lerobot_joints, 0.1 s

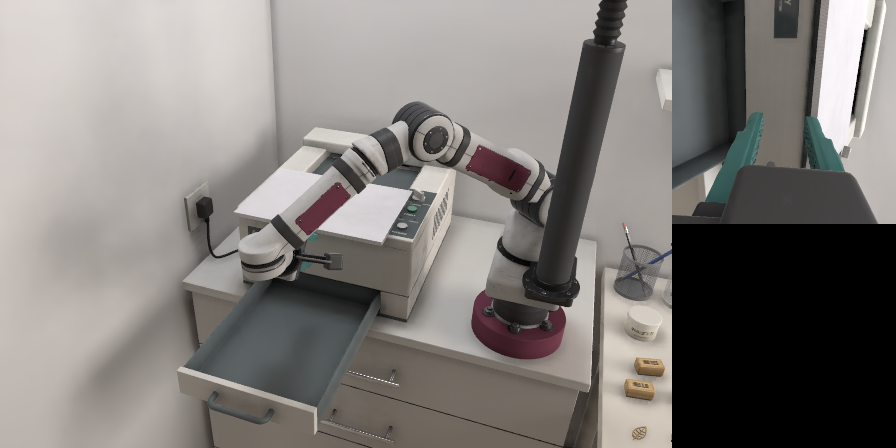R joints -47 52 74 -85 124 14, 364 158 192, 10 -86 -51, -5 -51 86, 36. Camera -5 981 779, 31 -80 -51, -93 -36 0
{"j1.pos": -47.1, "j2.pos": 51.7, "j3.pos": 73.7, "j4.pos": -84.6, "j5.pos": 123.7, "j6.pos": 14.1, "grip.pos": 45}

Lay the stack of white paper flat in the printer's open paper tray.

{"j1.pos": -44.5, "j2.pos": 53.4, "j3.pos": 73.1, "j4.pos": -92.2, "j5.pos": 132.1, "j6.pos": 5.7, "grip.pos": 45}
